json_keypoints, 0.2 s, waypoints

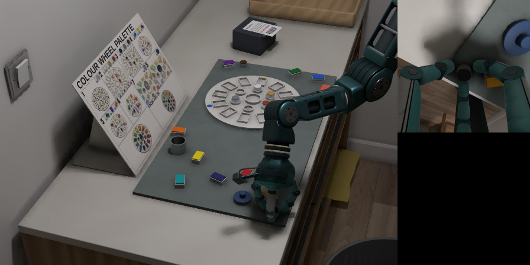R 352 407 29, 0 0 -100, 9 -100 0, 35, tips 0 -26 152, 22 13 152, -22 13 152. Base. Camera 104 1583 1121, 28 -76 -58, -94 -33 -3
{"arm": {"points": [352.4, 406.9, 148.6, 349.7, 434.0, 28.5, 354.8, 379.6, 28.6], "thumb": [0.0, -25.6, 151.8], "index": [22.2, 12.8, 152.1], "middle": [-22.2, 12.8, 152.2]}, "base": [0.0, 0.0, 0.000]}

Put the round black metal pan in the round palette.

{"arm": {"points": [352.5, 407.0, 148.6, 350.0, 430.2, 28.5, 354.5, 383.3, 28.6], "thumb": [0.0, -24.6, 151.9], "index": [21.2, 11.8, 152.1], "middle": [-21.2, 11.8, 152.2]}, "base": [0.1, 0.0, 0.000]}
